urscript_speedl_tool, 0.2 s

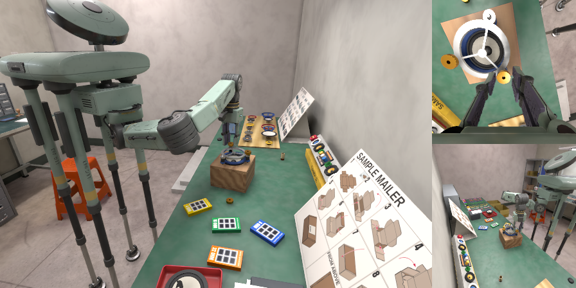R 59 372 891, 0 100 0, -81 0 58, 33. Base. Camera 533, -1 40 92, 100 2 0

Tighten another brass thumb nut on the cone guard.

speedl(in_tool([0.000, 0.000, 0.000, 0.00, 0.00, 0.29]), a=5)
rq_move(213)
set_base([0.000, 0.000, 0.00])
